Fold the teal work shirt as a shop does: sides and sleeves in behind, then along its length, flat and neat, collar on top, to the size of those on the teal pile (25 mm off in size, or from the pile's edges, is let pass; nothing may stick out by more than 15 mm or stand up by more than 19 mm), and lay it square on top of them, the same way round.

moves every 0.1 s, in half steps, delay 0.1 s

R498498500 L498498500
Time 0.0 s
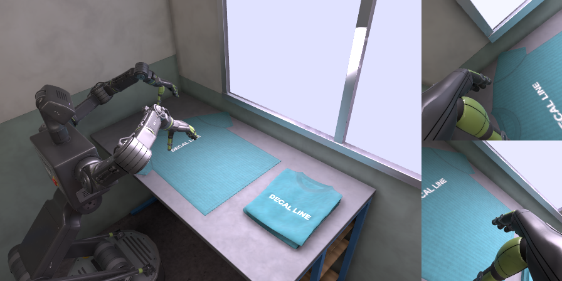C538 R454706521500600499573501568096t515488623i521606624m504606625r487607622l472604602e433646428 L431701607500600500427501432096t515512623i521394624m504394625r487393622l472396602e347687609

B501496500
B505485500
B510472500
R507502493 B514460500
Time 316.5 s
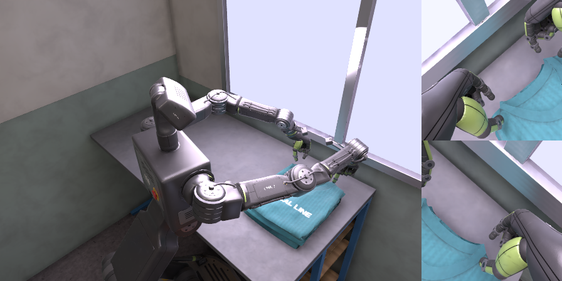C538 R618743492469594488553528580022t515521624i515573625m507543575r490540566l478539560e560687434 L585737518493597476413483454018t515476624i515430625m506456574r490460566l478461560e496674548

R494482499 L484488502511520485500e476486525
R496484498t500499500i500501500 L484488502510520483500e476486525
R494482499 L482490502510520483500e478500524
R494482499 L482492502510520483500e476506525
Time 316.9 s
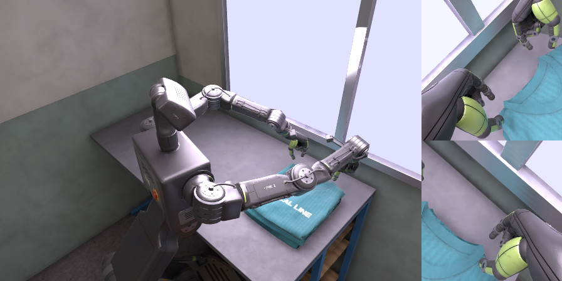C538 R618740492469594488552528581024t515520624i515574625m507543575r490540566l478539560e560686434 L582734519503599485405498467018t515476624i515430625m506456574r490460566l478461560e490671554

R496486496 L482496502508520483500e478506522
R494488499 L484498504507518485500
R494486499500498500500 L486498505505516485500
R491490495 L484500506505516485500
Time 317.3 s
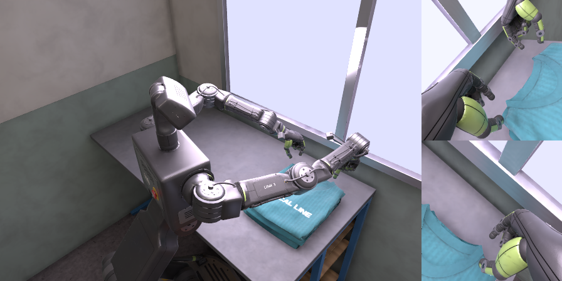C538 R618737492469594488552528581024t515520624i515574625m507543575r490540566l478539560e561685434 L579734520513599489402511482018t515476624i515430625m506456574r490460566l478461560e484672559

R489488495502496500500 L484498504505516485500
R489490493504494498500 L484498504505516487500
R487490491504492498500 L486500505503516486500
R485492489502492500500 L485500508503514486500
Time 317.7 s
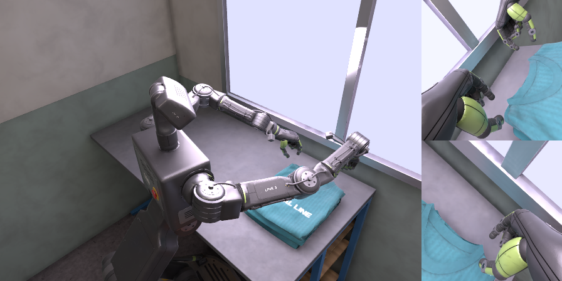C538 R616735492470595488549526583024t515520624i515574625m507543575r490540566l478539560e562686430 L577733521522597491403522494018t515476624i515430625m506456574r490460566l478461560e479674564

R485490491504490498500 L485500508503514486500
R485490491506488497500 L485500508503516486500
R483492490504488500500 L485502508501516486500
R483492490504488498500 L485500508501516486500
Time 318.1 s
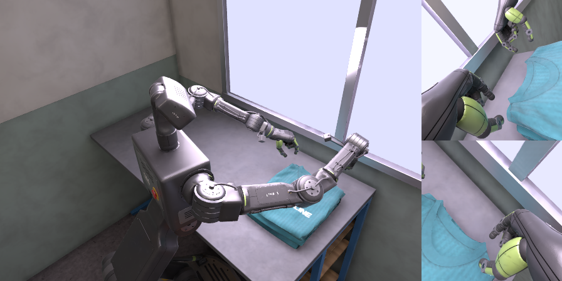C538 R614734490472595488544523587024t515520624i515574625m507543575r490540566l478539560e563689424 L574734523531595489405531504018t515476624i515430625m506456574r490460566l478461560e472678568

R483492490504486498500 L485500508501516486500
R483492490506486499500 L485502508500514484500
R483492490506486499500 L485502508498514484500
R483492490504486498500e504502481 L485502508499516486500
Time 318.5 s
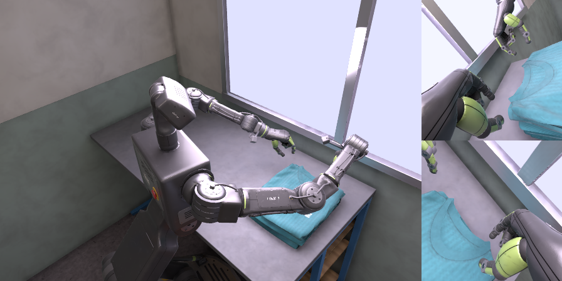C538 R611733488475596489534519592024t515520624i515574625m507543575r490540566l478539560e564692419 L571734525541590485411543517018t515476624i515430625m506456574r490460566l478461560e465682571

R485492489504488498500 L487500507499516486500
R487492491504488500500 L489500509498514484500
R487492491504488500500 L489500507496514484500
R487492493504490500500 L487502509496514484500
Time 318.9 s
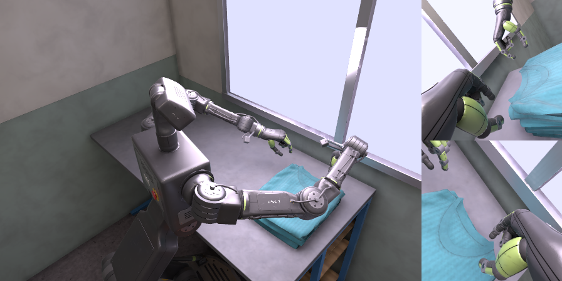C538 R608732486477597490525516596024t515520624i515574625m507543575r490540566l478539560e564693414 L569735526549585479419553526018t515476624i515430625m506456574r490460566l478461560e460685573

R489492493504492500500 L487504507497514486500
R489492493502490500500 L489504507497514486500
R489492493502490500500 L491506507496514484500
R491490495502492500500 L491508507494514484500
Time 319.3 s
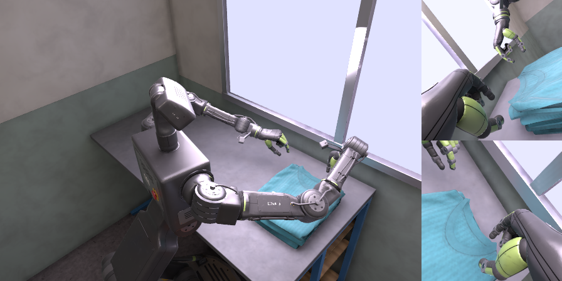C538 R606731485478597490519514597024t515520624i515574625m507543575r490540566l478539560e564693412 L567735528554579471427561532018t515476624i515430625m506456574r490460566l478461560e457687574

R491492495502492500500 L491510507494514484500
R491492495502492500500 L491512507495514486500
R491492495502490500500 L491512507495514486500
R491492495502490500500 L491512507492514485500
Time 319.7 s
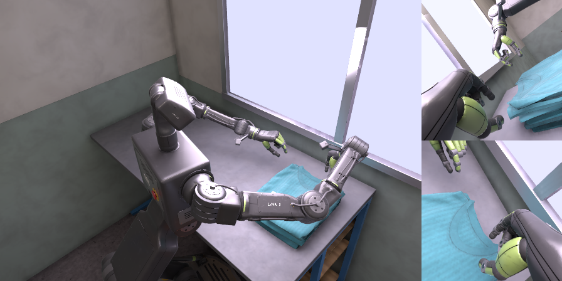C538 R604729484479597490511512599024t515520624i515574625m507543575r490540566l478539560e565693411 L565738530559570461440571537018t515476624i515430625m506456574r490460566l478461560e456691573

R491492495502492500500 L491514507492514485500
R491492495502494500500 L493512507493512487500
R493494495502494500500 L494510505493510491500
R494496497502494500500 L496508502495508492500
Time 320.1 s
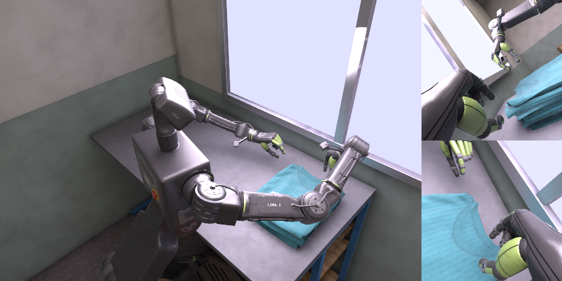C538 R603728483480597490505511599024t515520624i515574625m507543575r490540566l478539560e565693410 L564741531562561451451579538018t515476624i515430625m506456574r490460566l478461560e458696571

R496496496 L496506500497506494500
R498496498500498500500 L496502500498504496500
R498496498 L498500500
hold
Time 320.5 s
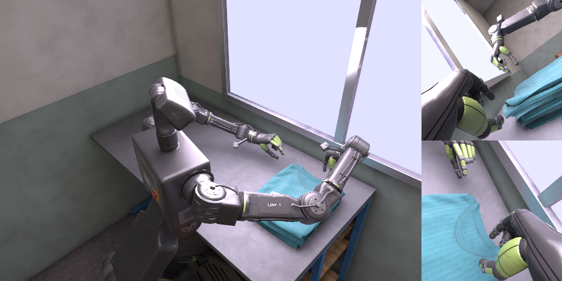C538 R603727483480597490503510599024t515520624i515574625m507543575r490540566l478539560e565693410 L563743531562558447456581538018t515476624i515430625m506456574r490460566l478461560e459699570

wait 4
R500498498
L500496498
R498498498
hold
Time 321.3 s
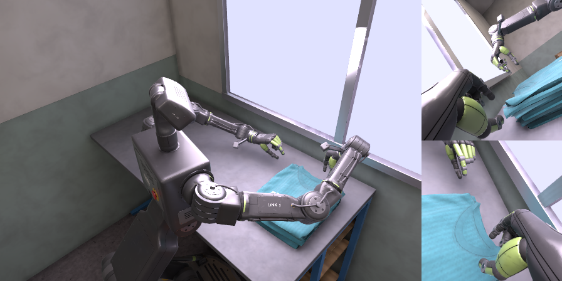C538 R603727483480597490503510599024t515520624i515574625m507543575r490540566l478539560e565693410 L564743531562558447456581538018t515476624i515430625m506456574r490460566l478461560e460699570

L498498498
hold
L498500496
L497502494
L499502490
